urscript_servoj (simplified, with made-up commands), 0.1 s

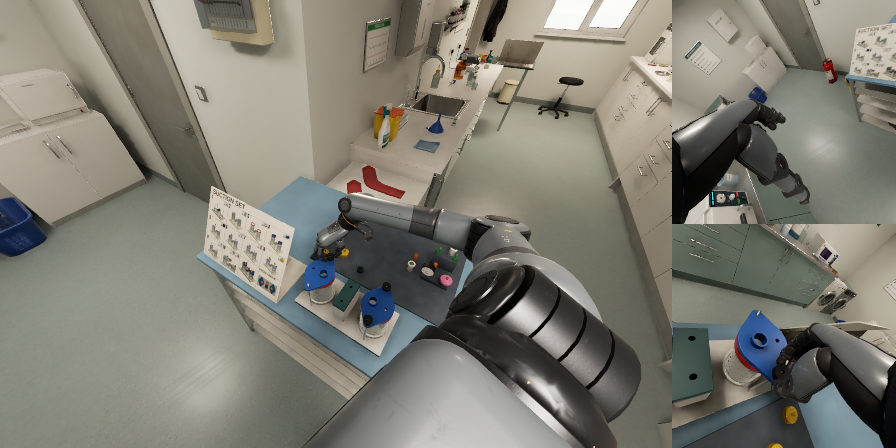R joints 17 63 -31 88 97 -55 -61, 525 -347 167, 0 0 -100, 44 90 0, 22, tips 16 27 124, 25 66 125, 6 64 125, -13 40 67. L joints -24 71 65 127 90 -97 16, 372 482 601, 0 0 -100, -100 0 0, 96, tips 17 13 122, 29 -106 123, 6 -107 125, -18 -107 121. Torso joints 928. Base. Head -38 45. Camera 115 -50 826, 56 -44 -71, -62 -79 0
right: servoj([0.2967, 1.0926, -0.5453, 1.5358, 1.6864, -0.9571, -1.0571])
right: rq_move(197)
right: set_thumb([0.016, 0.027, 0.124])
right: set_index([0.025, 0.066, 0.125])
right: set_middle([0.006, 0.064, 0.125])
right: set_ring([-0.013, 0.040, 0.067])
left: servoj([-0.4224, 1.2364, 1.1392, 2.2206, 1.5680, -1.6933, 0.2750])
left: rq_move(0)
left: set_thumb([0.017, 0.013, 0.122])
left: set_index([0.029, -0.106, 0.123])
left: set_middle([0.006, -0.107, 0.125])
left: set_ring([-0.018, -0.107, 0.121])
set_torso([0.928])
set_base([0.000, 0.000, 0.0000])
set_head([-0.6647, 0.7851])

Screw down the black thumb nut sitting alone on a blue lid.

right: servoj([0.1735, 1.1467, -0.5459, 1.6988, 1.4313, -0.7120, -0.5561])
right: rq_move(238)
right: set_thumb([0.017, 0.028, 0.124])
right: set_index([0.025, 0.066, 0.124])
right: set_middle([0.006, 0.061, 0.125])
right: set_ring([-0.013, 0.040, 0.066])
left: servoj([-0.4225, 1.2359, 1.1400, 2.2227, 1.5680, -1.6937, 0.2764])
set_base([0.000, 0.000, 0.0002])
set_head([-0.6634, 0.7852])
